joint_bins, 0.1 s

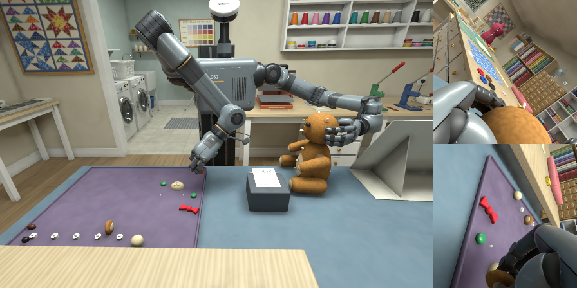R joints 119 47 -129 131 91 -84 129, 418 -202 78, -41 -32 -86, 69 -73 -5, 9, tips 16 35 123, 25 61 125, 6 59 124, -13 42 57. L joints 9 66 -4 98 151 -64 10, 502 227 215, -38 -92 -1, -92 38 2, 96, tips 16 20 119, 28 -93 126, 6 -98 126, -17 -92 122. Torso joints 623. Base. Camera 1067 -293 469, -88 22 -42, 24 97 -2

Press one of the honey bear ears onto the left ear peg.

135 131 135 130 126 133 113 0 128 128 128 128 128 128 128 128 128 128 128 128 128 128 128 128 128 128 128 223 128 128 128 128 128 128 128 128 128 128 127 128 128 128 128 128
